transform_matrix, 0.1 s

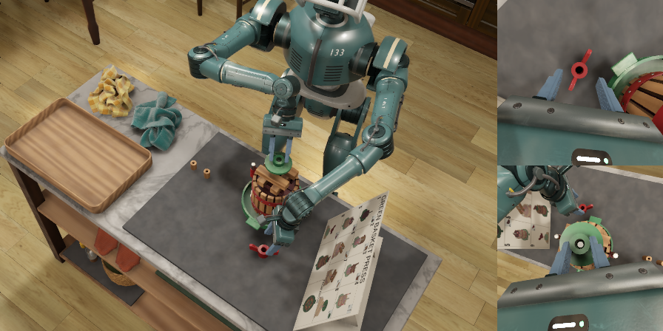R 496 43 280, 50 19 -85, 34 -94 -1, 34. L 657 101 83, 16 -29 -94, -88 -48 -1, 61. Base. Camera 1473 369 1594, -55 -24 -80, -44 90 4
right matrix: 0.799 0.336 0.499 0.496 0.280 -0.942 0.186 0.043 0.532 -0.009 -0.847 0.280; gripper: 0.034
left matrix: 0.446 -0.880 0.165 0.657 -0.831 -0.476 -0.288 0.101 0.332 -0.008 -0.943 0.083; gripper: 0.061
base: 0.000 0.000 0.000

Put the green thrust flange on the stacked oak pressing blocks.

right matrix: 0.799 0.335 0.500 0.497 0.279 -0.942 0.186 0.042 0.533 -0.009 -0.846 0.266; gripper: 0.000
